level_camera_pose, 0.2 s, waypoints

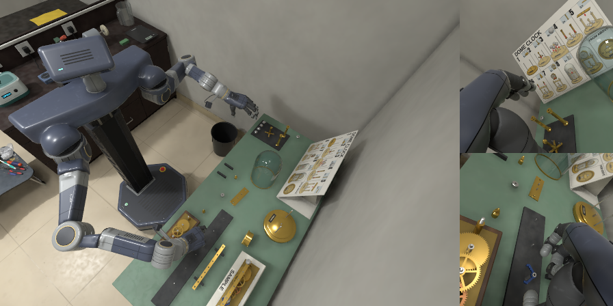R -84 1011 203, -1 100 2, 76 0 65, 31, tips 15 15 107, 16 78 108, 6 44 74, -10 40 66, -21 39 60. L 125 851 748, 40 91 -4, -85 39 36, 96, tips 15 12 123, 21 -106 124, 4 -106 125, -13 -107 122, -28 -104 102. Base. Camera 1108, 6 85 53, 100 -7 0
R479753301499600502576500565031t500500500i500500500m500500500r500500500l500500500 L531713437540591496415539536096t500500500i500500500m500500500r500500500l500500500 B500500500

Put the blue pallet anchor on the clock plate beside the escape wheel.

R481754301499600501565500576031r500500499
